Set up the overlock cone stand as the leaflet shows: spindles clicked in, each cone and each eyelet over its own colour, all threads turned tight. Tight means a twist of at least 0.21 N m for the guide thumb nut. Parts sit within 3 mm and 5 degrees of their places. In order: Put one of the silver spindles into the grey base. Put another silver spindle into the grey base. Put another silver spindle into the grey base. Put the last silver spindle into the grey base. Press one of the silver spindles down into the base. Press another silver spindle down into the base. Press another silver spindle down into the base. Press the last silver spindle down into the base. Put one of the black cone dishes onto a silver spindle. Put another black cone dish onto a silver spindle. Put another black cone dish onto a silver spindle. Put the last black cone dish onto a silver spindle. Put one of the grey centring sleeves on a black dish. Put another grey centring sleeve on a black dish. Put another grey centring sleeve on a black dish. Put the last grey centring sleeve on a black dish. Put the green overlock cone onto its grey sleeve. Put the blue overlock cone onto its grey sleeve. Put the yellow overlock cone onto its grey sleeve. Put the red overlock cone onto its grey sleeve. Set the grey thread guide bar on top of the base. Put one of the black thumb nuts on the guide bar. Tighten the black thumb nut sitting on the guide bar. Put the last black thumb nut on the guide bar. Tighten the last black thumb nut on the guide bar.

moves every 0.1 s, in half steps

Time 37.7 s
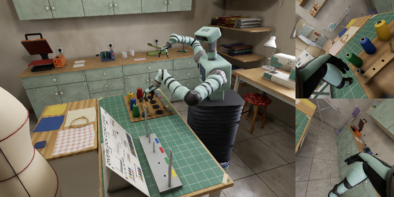C529 R538617677500600501411500545080t513490603i518589604m503590605e620591705 L497650520500600500596500529019t513477604i520445605m505445605e559620464

L469502601
L469506601
L468508599
L469514595e464518593
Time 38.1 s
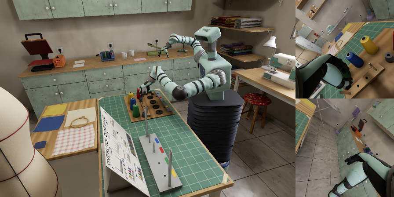C529 R538617677500600501411500545080t513490603i518589604m503590605e620591705 L489652543500600499596500529019t513477604i520445605m505445605e545621483

L474518578e476522580
L484522552
L493520523
L499508504
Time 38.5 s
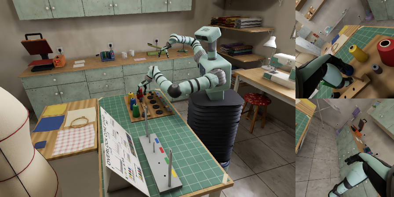C529 R538617677500600500411500545080t513490603i518589604m503590605e620591705 L485656555500600499596500529019t513477604i520445605m505445605e542624496

hold
hold
hold
hold
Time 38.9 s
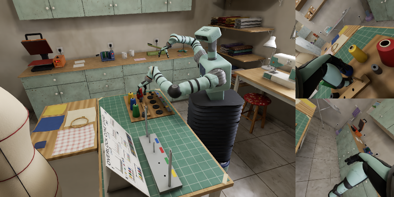C529 R538617677500600500411500545080t513490603i518589604m503590605e621591705 L484657555500600500596500529019t513477604i520445605m505445605e542625496

hold
hold
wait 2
L501498496
L502498494
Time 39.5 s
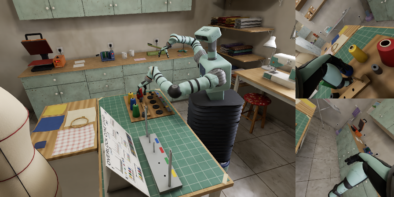C529 R538617677500600500411500545080t513490603i518589604m503590605e620591705 L484657555500600500596500529019t513477604i520445605m505445605e542625496

hold
hold
hold
L503514497
L503534497
